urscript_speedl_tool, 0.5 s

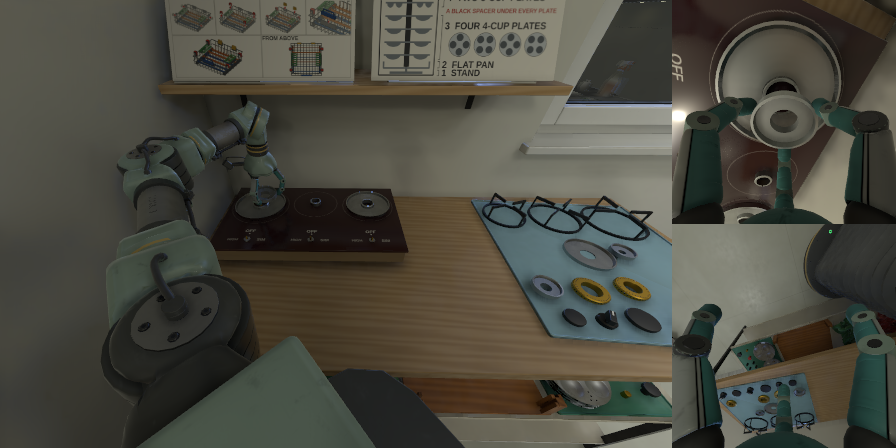R 451 256 -127, 0 100 0, -64 0 77, 142, tips 0 -82 147, 71 41 147, -71 41 147. L -234 441 679, -8 99 9, -72 -12 68, 69, tips 0 43 146, 37 -21 146, -37 -20 146. Base. Head 50 40. Camera 559, 0 65 76, 100 0 0

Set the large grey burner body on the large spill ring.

speedl(in_tool([0.000, 0.000, 0.000, 0.00, 0.00, 0.00]), a=5) # right
rq_move(0) # right
set_thumb([0.000, 0.000, 0.000]) # right
set_index([0.000, 0.000, 0.000]) # right
set_middle([0.000, 0.000, 0.000]) # right
speedl(in_tool([0.012, 0.005, 0.022, 0.00, 0.00, 0.00]), a=5) # left
rq_move(157) # left
set_thumb([0.000, 0.000, 0.000]) # left
set_index([0.000, 0.000, 0.000]) # left
set_middle([0.000, 0.000, 0.000]) # left
set_base([0.000, 0.000, 0.000])
set_head([0.00, 0.00])
